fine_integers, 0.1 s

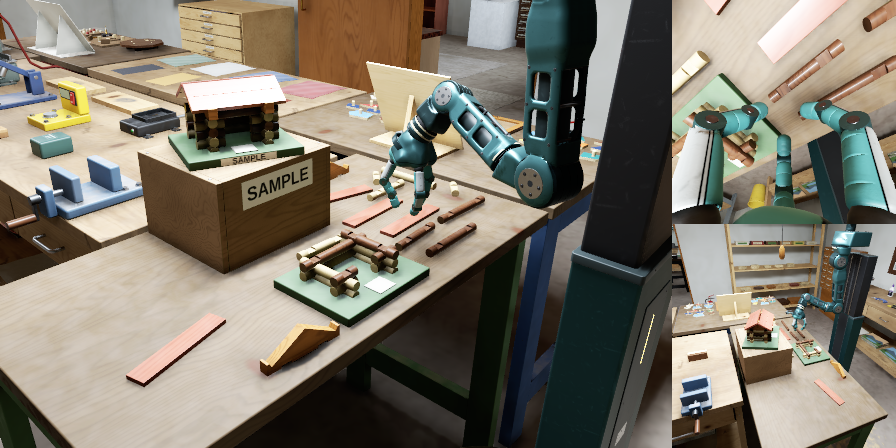R 340 -20 108, -1 1 -100, -91 -41 0, 43, tips 0 -30 153, 26 15 153, -25 15 153. Base. Camera -366 979 648, 61 -66 -44, -73 -68 1
33965,-1964,10777,-26354,16955,197,4254,0,-2962,15271,2576,1487,15264,-2542,1467,15252,0,0,0

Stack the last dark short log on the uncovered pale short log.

33919,-5003,8371,-23815,20524,-64,4286,0,-2925,15271,2599,1512,15273,-2569,1437,15247,-18,0,-2
